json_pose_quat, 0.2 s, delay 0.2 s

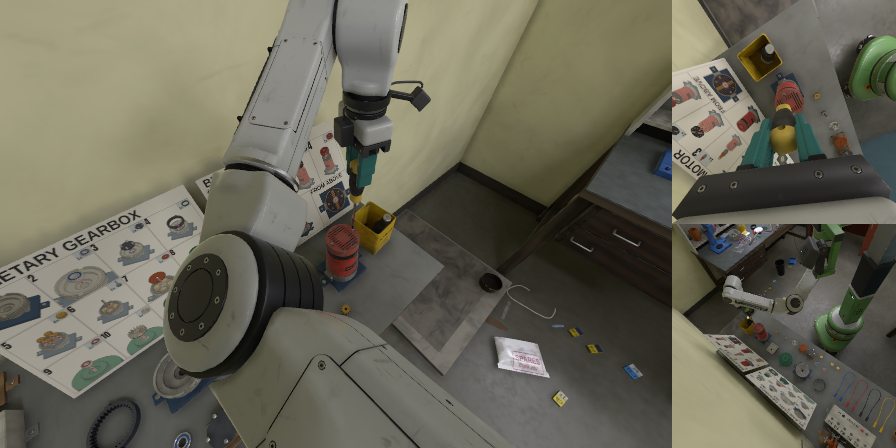R 872 106 345, 0 0 -100, -95 -31 0, 31. Base. Head -6 52. Camera 517 187 651, 61 -6 -79, -10 -99 0
{"arm": {"position": [0.872, 0.106, 0.345], "rotation": [0.000, -0.810, 0.587, 0.002], "gripper": 0.031}, "base": [0.000, 0.000, 0.000], "head": [-0.104, 0.908]}

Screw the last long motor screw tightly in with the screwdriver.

{"arm": {"position": [0.871, 0.108, 0.341], "rotation": [-0.003, -0.493, 0.870, 0.000], "gripper": 0.021}}
